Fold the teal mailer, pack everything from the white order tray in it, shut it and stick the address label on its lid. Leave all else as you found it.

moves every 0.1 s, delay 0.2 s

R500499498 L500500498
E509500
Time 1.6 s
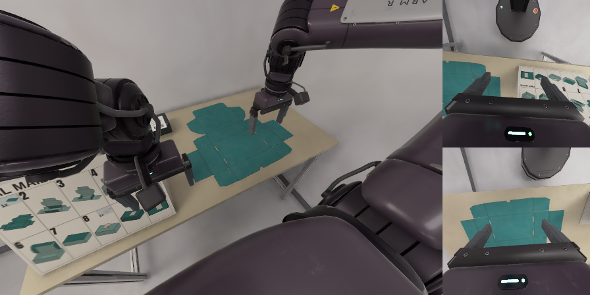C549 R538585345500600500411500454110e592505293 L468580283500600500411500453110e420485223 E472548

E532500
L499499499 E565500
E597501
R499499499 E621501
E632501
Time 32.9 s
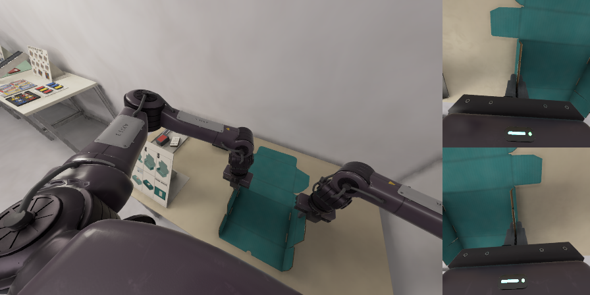C549 R581657291498600501590502457008e621562233 L514657323502600499590497457002e445559330 E526549

R507493496 L491494504500500499537
R504489497 L494490502
R504480497 L495480501
R505470498500500500460 L495470502500500500460
R510462502501500500460 L494462510501500499460
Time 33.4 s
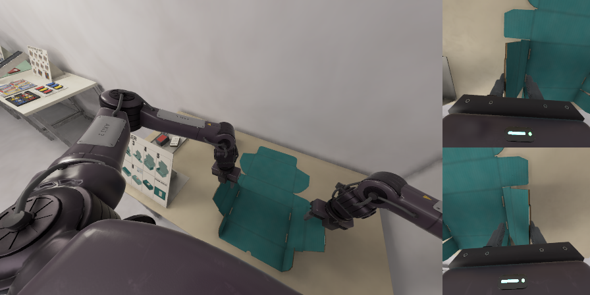C549 R589656287494600503590506457050e624561223 L506656327506600497590494456042e434558329 E526549

R517461508502500499460e502478497 L495461519502500499460
R527474521503500498500e501480505 L498474534503500499460
R536490533505501498460e498491511 L502490548505499498460
R539501537505501498466 L503501554505499497471
R538507536505500498500 L504507553505500497500e511500503
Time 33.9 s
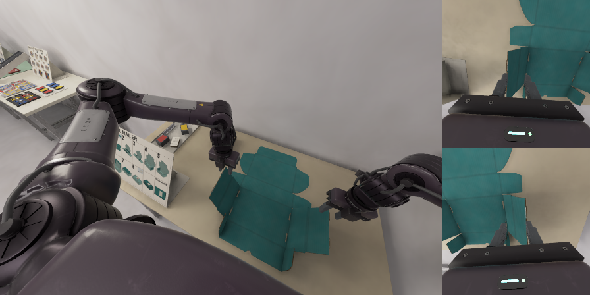C549 R598639292496600506590507457034e625552221 L504639337508600500590493456029e429550328 E526549

R530521527 L502522541
R520536516 L500536526500500500500
R509547506498500501500 L498547511498500501500
R501552499496500502500 L498551501497500502500
R497553496496500502500 L498553496496500502500
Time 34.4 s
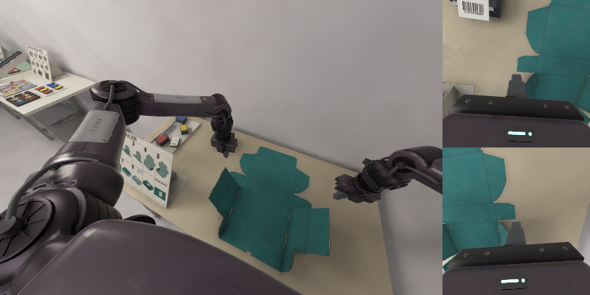C549 R615648307498599512590508457000e622555228 L505648360511599505590493456000e434553328 E526549

R497551496496500501500 L499551496495500502500
R498543496497500501500 L498543496
R498534497498499501500 L498534496499501500500
R498526496 L498526496
R498520496 L498520496500500500500
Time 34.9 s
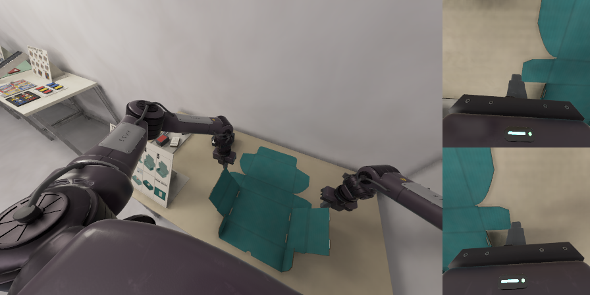C549 R615676307494600504590507456000e616568239 L505676360507600498590493457000e445567328 E526549

R498511497 L499511497
hold
L499499500
hold
hold
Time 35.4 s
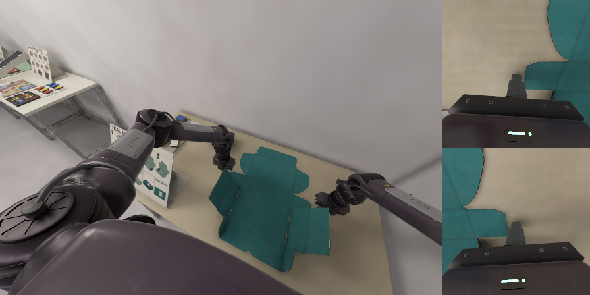C549 R615685306493600503590507457000e613573242 L505685360507600497590493456000e448572328 E526549

hold
R498504501 L501504499
R497508502 L502509499
R495508501 L503508498
R495505501 L504504498
R493503502 L505502497
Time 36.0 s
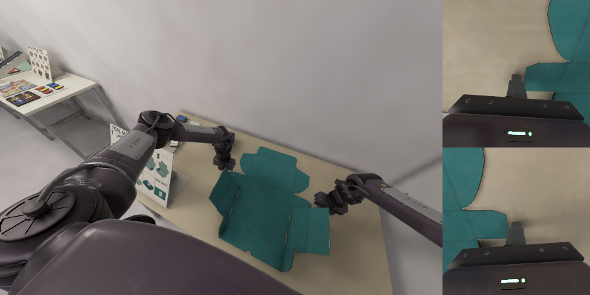C549 R615687307493600503590507457000e612574243 L505687360507600497590492456000e450574327 E526549

R491503503 L507502496
R490503503500500501500 L508502495
R490502503 L507502495
L506501496
R494501502 L504500497
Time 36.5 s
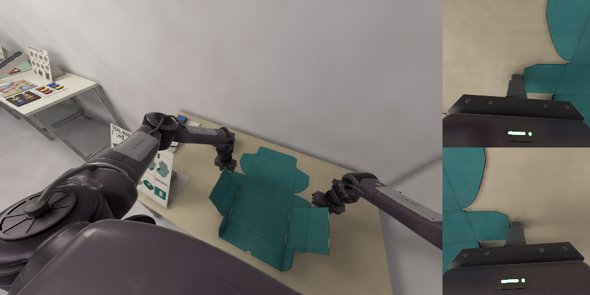C549 R614688308495600503590506456000e611575246 L507688360506600498590494457000e453575328 E526549

R494498501 L504498497
R495495501 L502495498
R496491501 L501491498
R496488501 L502487497
R495486500 L503485496
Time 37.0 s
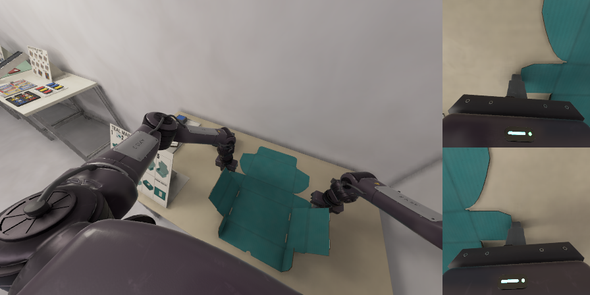C549 R612687308494600503590506456000e611575245 L508687359506600497590493456000e452574327 E526549

R494484501 L504484496
R492483502 L506483496
R491483503 L508483495e504490503
R489483504e500491505 L510483494
R490484504501500502500e500492504 L509484495
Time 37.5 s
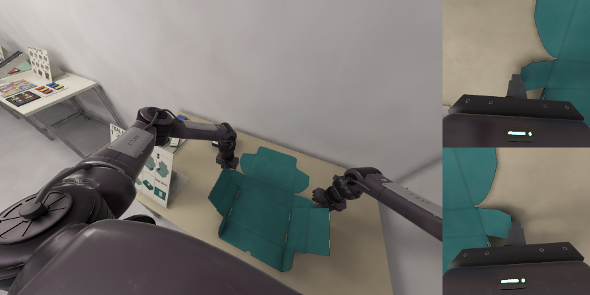C549 R611680309494600503590506456000e613571243 L509680358506600497590493457000e450570328 E526549

R500491499503500505500 L499492500498500495500
R512503493505500509500 L486503505495500491500
R516520491505500510500 L481520507495500489500
R513533492505500510500 L485533505496500490500
R501527498 L497528500497500494500
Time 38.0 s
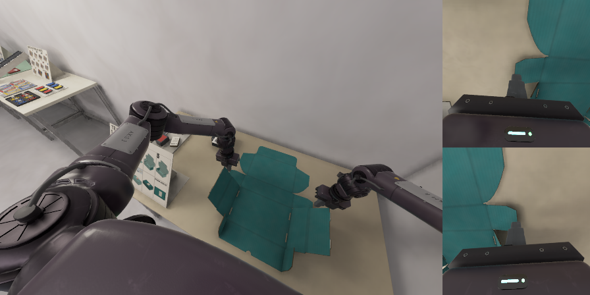C549 R611675309487599507589514457000e616568239 L509675358513599494589486457000e445567329 E526549

R490512504 L509513495
R489497504 L510498494
R493489501500500500500 L505488496
R494483501 L505482496
R491481502 L507481495
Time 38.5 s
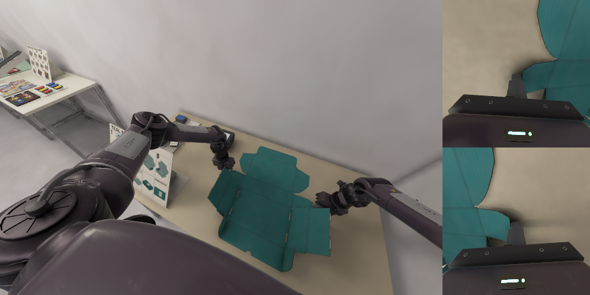C549 R611685308478597511587524458000e614574239 L508686358522597489587475458000e445574327 E526549

R488482504 L510483493
R485483506 L513484492
R480484509 L517485490
R477487510 L522486488
R475488511 L523488488
